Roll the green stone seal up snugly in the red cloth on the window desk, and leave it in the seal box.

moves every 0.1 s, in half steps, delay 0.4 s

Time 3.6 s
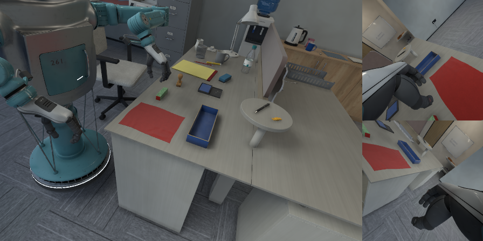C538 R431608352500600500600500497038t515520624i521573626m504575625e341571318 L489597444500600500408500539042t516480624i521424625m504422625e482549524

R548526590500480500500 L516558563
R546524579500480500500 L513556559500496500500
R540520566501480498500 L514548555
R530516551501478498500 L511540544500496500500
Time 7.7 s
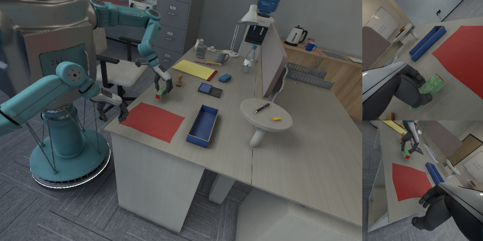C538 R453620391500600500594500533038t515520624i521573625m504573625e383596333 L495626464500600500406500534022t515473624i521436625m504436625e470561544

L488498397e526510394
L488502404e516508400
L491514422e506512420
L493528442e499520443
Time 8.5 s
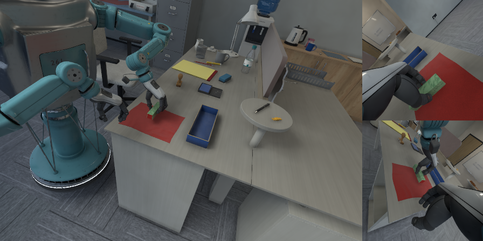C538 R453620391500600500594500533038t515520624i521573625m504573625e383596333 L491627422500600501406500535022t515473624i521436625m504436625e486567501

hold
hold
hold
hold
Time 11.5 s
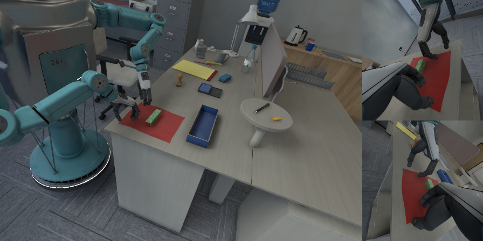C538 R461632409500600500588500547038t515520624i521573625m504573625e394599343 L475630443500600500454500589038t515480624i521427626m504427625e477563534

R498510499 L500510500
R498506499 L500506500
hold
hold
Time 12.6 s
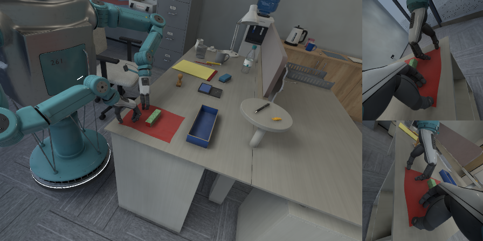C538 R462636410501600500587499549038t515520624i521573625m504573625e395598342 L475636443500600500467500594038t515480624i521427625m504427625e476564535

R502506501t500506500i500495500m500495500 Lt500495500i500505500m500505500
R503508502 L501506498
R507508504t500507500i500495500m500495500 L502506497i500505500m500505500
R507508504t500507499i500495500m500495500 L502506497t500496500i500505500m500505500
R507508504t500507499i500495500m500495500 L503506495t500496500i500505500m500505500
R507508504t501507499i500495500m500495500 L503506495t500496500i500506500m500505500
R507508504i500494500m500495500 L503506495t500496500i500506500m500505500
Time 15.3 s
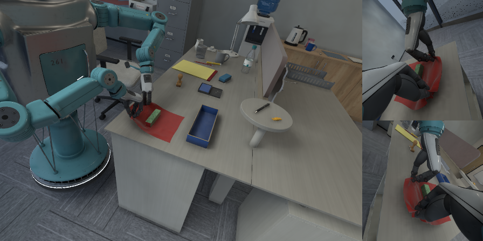C538 R468629413501600500587499549000t515537625i523548625m505548626e402594345 L478629438500600500467500594000t513462625i520451625m504452626e479560531

Rt504522492
R515492495499502502500 L512494496500494500500
R541476487499506502500 L533478487501484498500
R558468481499510502500 L551470482501478498500
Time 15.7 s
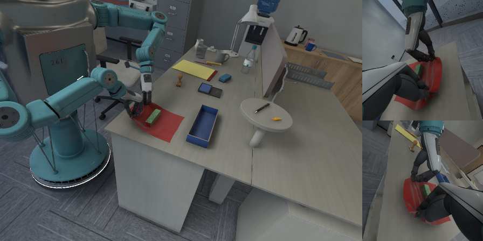C538 R468629413501600500587499549000t513537625i518548625m505548625e402594345 L478629438500600500467500594000t512462625i519451625m504452626e479560531

R561472481499514502500 L557472479500478500500
R558484481500518500500 L557484479500478500500
R558496481500520500500e521496524 L557496479500480500500
R553510483500520500500e517496522 L552510480500480500500
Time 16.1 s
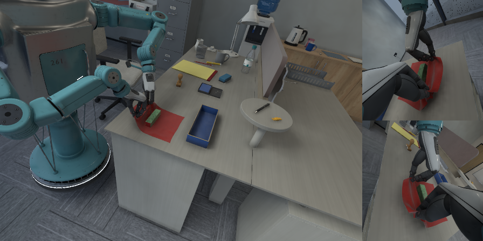C538 R473626411500600500589500546000t513537625i518548625m505548625e404593346 L482626436500600500460500592000t513462625i519451625m504452626e480559530

R543522486500518500500e517490515 L544520482498480499500
R535526488499520497500e515484507 L534526486499482497500
R526530492499520497500e512486503 L526530492501482498500
R518528494500516500500e510490503 L518528494500486500500
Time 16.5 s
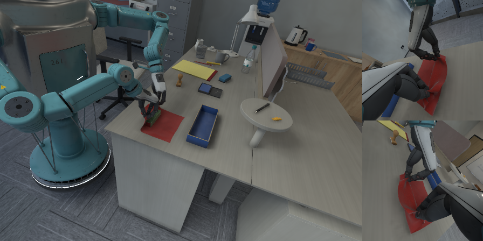C538 R485623407499600500594501535000t513537625i518548625m505548625e410589350 L494623432500600500447500585000t513462625i519451625m504452626e482558525

R509526496 L511526497500492500500
R504524498500502500500 L505522499
hold
hold
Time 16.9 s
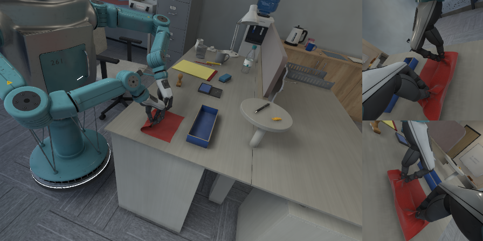C538 R492629405499600500598501521000t513537625i518548625m505548625e413586352 L501629429500600500436500577000t513462625i519451625m504452626e483561519

hold
R501514503 L498514499
R502512501t504517494i502490496m499498498 L501514498t504485495i501508497m500501498
R504510500t503503498i503503500m499509500 L503512499t502505500i502489502m500489501
R504508498t502491499i503516502m499516501 L504510500t502519500i502473502m500472501
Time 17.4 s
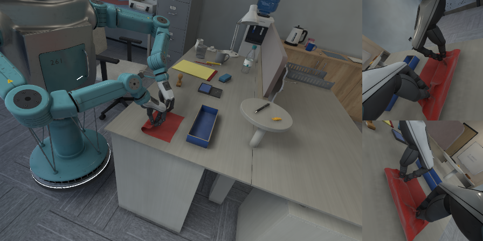C538 R493630404500600500598500519000t513537625i518548625m505548625e414585352 L502630429501600500434500575000t513462625i519451625m504452626e484562518

R505504496t502487500i501518501m500521501 L508506502t503525500i501469501m500469500
R505490491t501487500i501519499m500514500 L509490505t502524499i501477499m500478499
R501472487t500494500i500511499 L508472510t500512499i500487498e498478511
R494464482i500505500 L507464511498498499500t500504499m500497499e497474512
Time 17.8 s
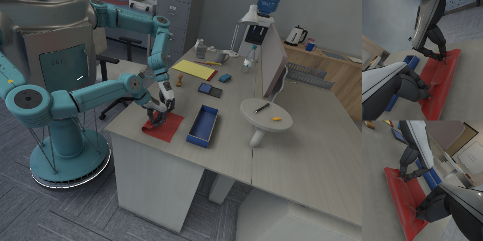C538 R494630404500600500598500519000t513536625i520548625m504550625e414585353 L503630429500600500434500575000t513463625i520451625m504449626e484562518

R479470476500502500500 L499470502498488499500i500498499
R461480467500504500500 L487484490498478496500
R441484455500506500500 L475494476498472496500
R429482448500506500500 L470496468499472495500
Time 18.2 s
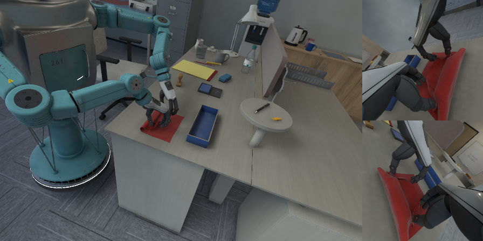C538 R495629402500600500598500519029t515524625i521568625m504569626e414584352 L504629430500600500434500575054t515489624i521420626m504419626e484561519

R422482444501506503500 L465500465497472493500
R424482445501506503500 L465504465496472495500
R431484451500508500500 L468506469496470495500
R441486458500508500500e446498462 L472508474496470495500e505516442
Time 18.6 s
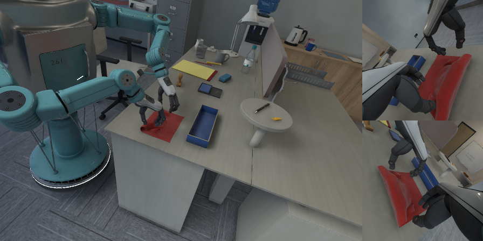C538 R485623394500600500599500516030t515524625i521570626m504570625e405582340 L502624427503600499423503564056t515489624i521418625m504418625e485561514

R454490468499506502500e457500474 L476508481497472493500
R468492476501506503500 L485506486499474495500
R484496488 L492504493499484497500
hold
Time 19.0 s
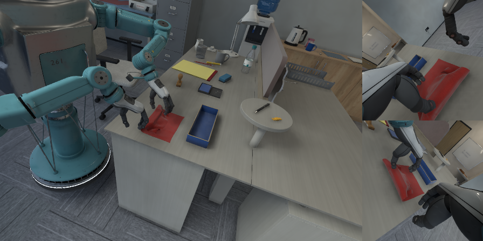C538 R470619383500600500599500511030t515524625i521570626m504570625e392581329 L495625420507600497412508546056t515489624i521418625m504418625e486565503

R500500500
L500500500500500500500
hold
L498510499499498497500t500494500i500506500m500505500
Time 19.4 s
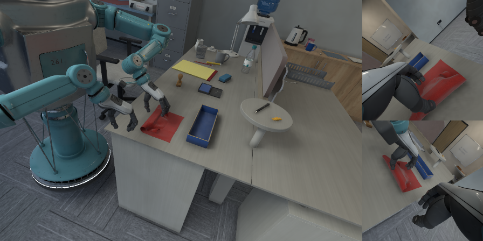C538 R465617379500600500600500508030t515524625i521570626m504570625e388581327 L492626418510599497406511533056t515489624i521418625m504418625e486567497

L498526499497498493500t500488500i500511500m500511500
L497534501497498493500t500488500i500512500m500512500
L499532502499500495500t500489500i500512500m500512500
L499522502t500491500i500505500m500505500
L498510499t500498500i500505500m500505500
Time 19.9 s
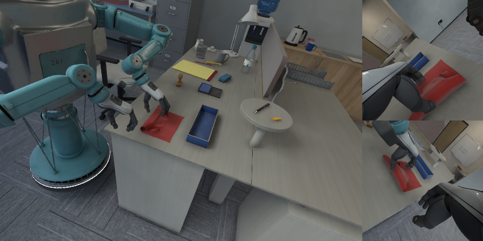C538 R465617379499600500600501508030t515524625i521570626m504570625e388581327 L492627418512599496406512531050t515486624i521421625m504421625e485569496

L495506501t500497499i500504499m500502499
L488506504t501486496i500512497m501507498
L479504508t502477493i499517495m501509497
L470502510t502475492i499518494m500510497
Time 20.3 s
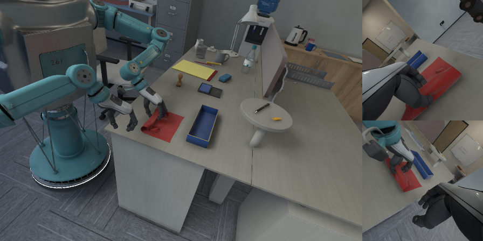C538 R465617379499600500600501508030t515524625i521570626m504570625e388581327 L492632418515599495406516531028t515476624i521433626m504432625e485572496

L469502509e501500498
L473502510t502476493
L485502505504500509500t502477493i499516495
L499500502507500523500
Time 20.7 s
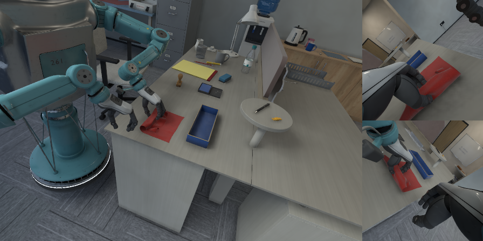C538 R465617379499600500600501508030t515524625i521570626m504570625e388581327 L489632419515599495406516531026t515475624i521434625m504433625e485573496

L509498496511500532500t502479494i500515495m501508497
L514496497512500538500t501480495i500514496m501508498
L515496495512500538500t501480495i500513496m501507498
L515498495511500537500t501481495e505482496
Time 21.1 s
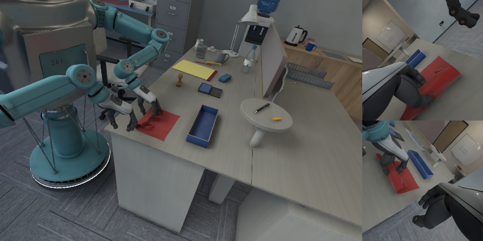C538 R465617379499600500600501508030t515524625i521570626m504570625e388581327 L485632420513599496406514531026t515475624i521435625m504434625e485573496

L513500494512500535500t501481495i499512497
L515500495512500535500t501482495i499511497m500506498
L515502495511500537500t501483496
L514504497511500537500i499510497
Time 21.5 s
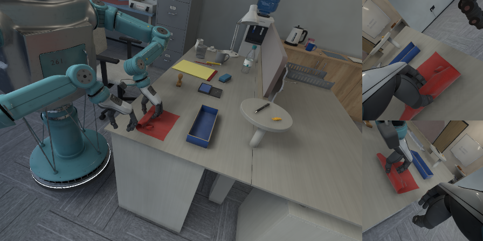C538 R465617379499600500600501508030t515524625i521570626m504570625e388581327 L486632420488599504406487531026t515477625i521436625m504435625e485569497

L514506497512500535500t501484496
L512508496512500535500i500510497
L515508495512500535500m500505499
L515510495512500535500t501484497
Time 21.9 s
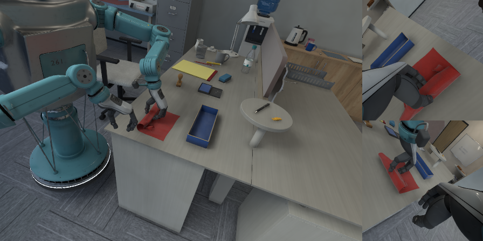C538 R465617379499600500600501508030t515524625i521570626m504570625e388581327 L488632419463592512413461529026t515477624i521436625m504435625e486568494

L511510497508500528500
L505506499505500515500
hold
Lt500484497i499508498
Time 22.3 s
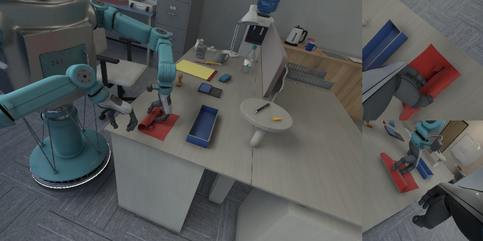C538 R465617379499600500600501508030t515524625i521570626m504570625e388581327 L490632419440578520426437525026t515477624i521436625m504435625e485569486

Lt500485497
L500504500499500497500t500486497i500507498
L502500501496500488500t500490498i500503499m500500499
L504498500493500477500t500499499i500494500m500492500e508486528
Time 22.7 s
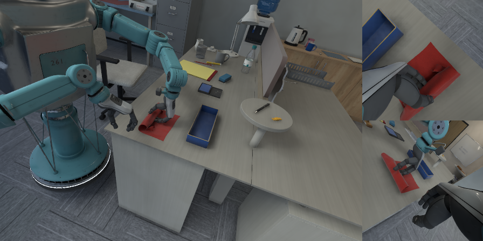C538 R465617379499600500600501508030t515524625i521570626m504570625e388581327 L491632418431568523435427522026t516478625i521436625m504436625e483571480

L508496498491500469500t499504499i500488500m500491500
L510494499488498465500t500506499i500488500m500489500
L507490500486498461500m500492500
L503486499486500461500t500502500i500497500
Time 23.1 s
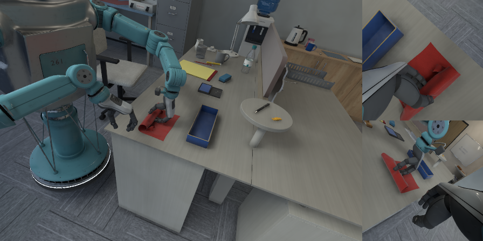C538 R465617379499600500600501508030t515524625i521570626m504570625e388581327 L491632418433571522433429523026t516478625i521436625m504436625e484571482

L490488501488500462500m500499500
L482490506489500463500
L485492505493500477500
L495496501
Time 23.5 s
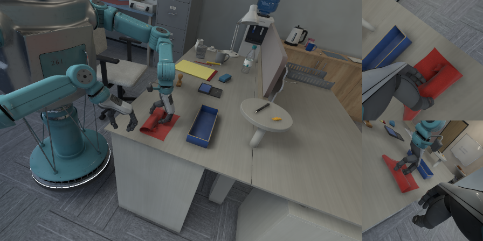C538 R465618379499600500600501508030t515524625i521570626m504570625e388581327 L494632418452586516418450527043t515482624i521424625m504424625e485567489

hold
L500502500500500500500
hold
hold
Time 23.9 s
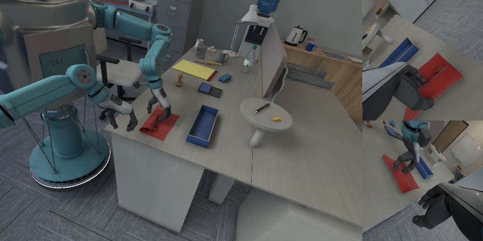C538 R465617379499600500600501508030t515524625i521570626m504570625e388581327 L492630418475596508408473530044t515483624i521423625m504423625e486566494

L498504503495500485500t500494500i500506500m500505500
L494508506491500469500t500489500i500511500m500511500e500502512
L484508507488500462500t500492500i500509500m500508500
L475508506488500462500t500494499i500504499m500502499
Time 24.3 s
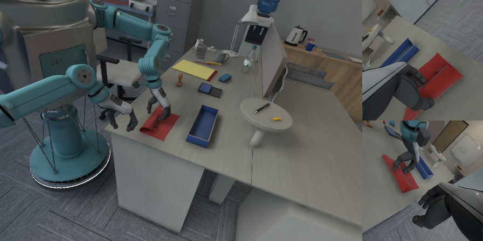C538 R465617379499600500600501508030t515524625i521570626m504570625e388581327 L492630418475596508408474530044t515483624i521423625m504423625e486566494

L469510509488500462500t501483496i499510497m500504498
L465510512489500468500t502474491i499517494m500508497
L469506509494500480500t503474491i499518494m500509497
L477506507499500495500
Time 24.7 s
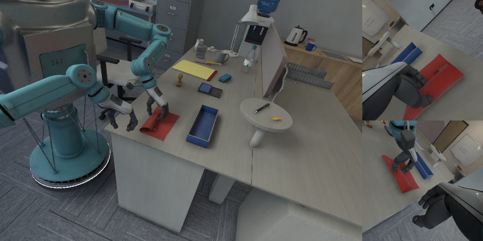C538 R465617379499600500600501508030t515524625i521570626m504570625e388581327 L491631419492600503405492531028t515475624i521432626m504432625e486567496

L492506502505500515500i500518495
L504504500512500531500e504480505
L513502498515500537500i500519495
L514500497512500538500m501510498
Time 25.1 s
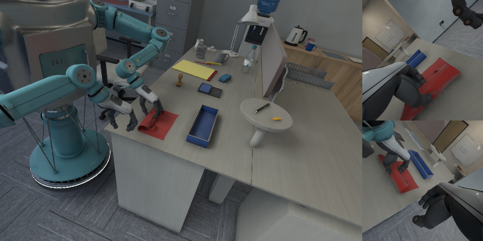C538 R465617379499600500600501508030t515524625i521570626m504570625e388581327 L486631420515599494406516531026t515472624i521431625m504431625e485572496

L515500495512500538500
L515500495512502538500t502476492i499516495
L513502494512502538500t502477493
L512504496512500538500t501478494i499514496m500508498
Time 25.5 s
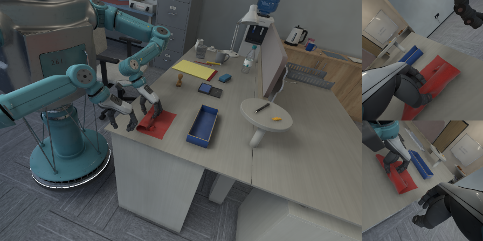C538 R465617379499600500600501508030t515524625i521570626m504570625e388581327 L486632420496600502405495531025t516473624i522433625m504432624e486568497

L512506496512500538500t501480494i499513496m500507498e500496477
L512508496511500537500t501480494i499512497
L513510494511500537500t501481495i499510498m500505499
L513512494513500536500t501482495
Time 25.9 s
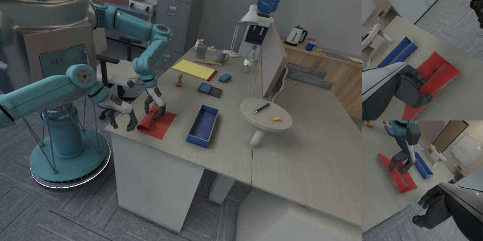C538 R465617379499600500600501508030t515524625i521570626m504570625e388581327 L488631420473596509409471530025t516473624i522434625m504433625e486567495

L512514496513500536500t501483496i500509498
L511516497512502535500t501483496
L505512499507502523500t501484496i500507498m500504499
L501510498t501484496m500503499
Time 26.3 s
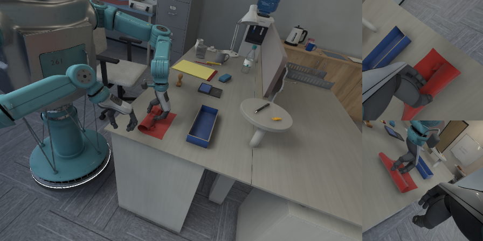C538 R465617379499600500600501508030t515524625i521570626m504570625e388581327 L490631419449584516420446527025t515475625i521435625m504434625e486567490

L497508501502500501500t501485497i500505499
Lt501485497
hold
Lt501485497m500502500
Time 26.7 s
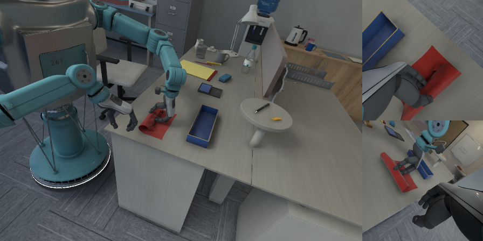C538 R465617379499600500600501508030t515524625i521570626m504570625e388581327 L492632418432569522434428522025t515476625i521436625m504435625e484569481

L500504500498500492500t501488498i500502499m501500500
L504498498494500482500t500497499i500495500m500494500
L508496498492500472500t500504499i500489500m500490500
L513496498488500465500t500507499i500489500m500490500
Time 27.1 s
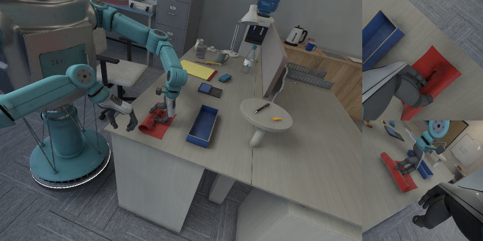C538 R465617379499600500600501508030t515524625i521570626m504570625e388581327 L492632418431569522435428522025t515477625i521436625m504436625e484569481

L509492496486500461500m500493500e509480536
L504488498486500461500t500504500m500497500
L495488501489500461500
L485490505488500462500
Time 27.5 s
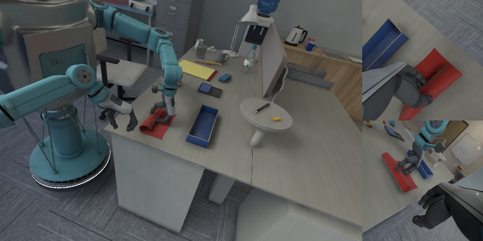C538 R465618379499600500600501508030t515524625i521570626m504570625e388581327 L493632418442579519425439525034t515477624i521429625m504428625e485568484

L485492505490500473500
L492496502496500488500
hold
L500500500
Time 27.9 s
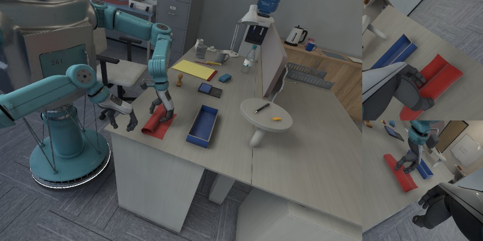C538 R465617379499600500600501508030t515524625i521570626m504570625e388581327 L494630417467594511411465529045t515483624i521424625m504423625e486565491

hold
L500502500500500496500t500495500i500503500m500504500
L499506502495498481500t500490500i500509500m500509500
L492510505491498469500t500488500i500511500m500512500
L481512507488498462500t500496500i500502500m500501500
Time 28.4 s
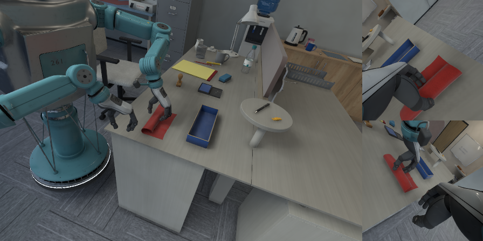C538 R465617379499600500600501508030t515524625i521570626m504570625e388581327 L493629418475597508408474530045t515483624i521424625m504423625e486564494

L472512508488500462500t500502500i499500500m500501500
L463512511488500465500t500501500i500502500m500502500e497518493
L461508511490500470500t501489498i500509499m500506499
L466504510494500482500t502479494i500515496m500508497
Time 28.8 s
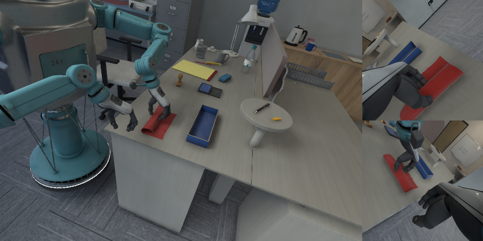C538 R465617379499600500600501508030t515524625i521570626m504570625e388581327 L493630418487599505406486530028t515475624i521431625m504431625e486565495

L479502508501500498500t503473491i499518494m500510496
L496500502507500519500t502476492i499517495m500509497
L508498498512500531500
L514496497513500536500
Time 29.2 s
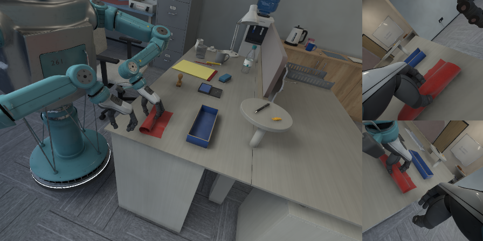C538 R465618379499600500600501508030t515524625i521570626m504570625e388581327 L487632420512599496405513530028t515475624i521432626m504432625e486569495

L515496495512500538500t502477493i499516496
L515498495511500537500i499515496e503482499
L515500495511500537500t502478494i499514496e501484494
L515500495511500537500t502480494m501507498
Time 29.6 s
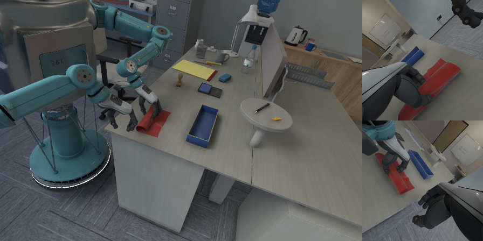C538 R465617379499600500600501508030t515524625i521570626m504570625e388581327 L485632420504600499405504530027t515474624i521432625m504433625e486569495

L514502497511500537500t502481495i500513497
L514504497511498537500t502481495i500512497
L512506496512498535500t502482495
L512508496512500535500i500511497m500506499
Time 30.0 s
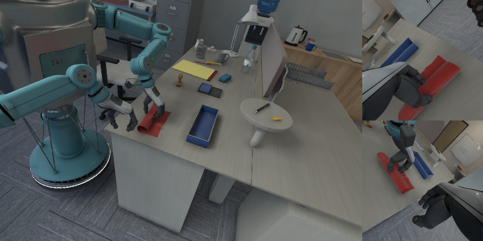C538 R465617379499600500600501508030t515524625i521570626m504570625e388581327 L487631420477597508407476529026t515475624i521433626m504434625e486565495

L515510495511500537500t501482496
L515512495511500537500t501482496
L512512496509500531500t501482496i499510497
L507508497506500518500t502482496i499508498
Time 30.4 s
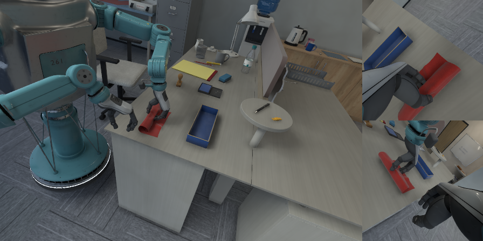C538 R465617379499600500600501508030t515524625i521570626m504570625e388581327 L489631419453587515417450526027t515476625i521433626m504434625e486566491

Lt502482496m500504499
Lt502483496
hold
Li500507498
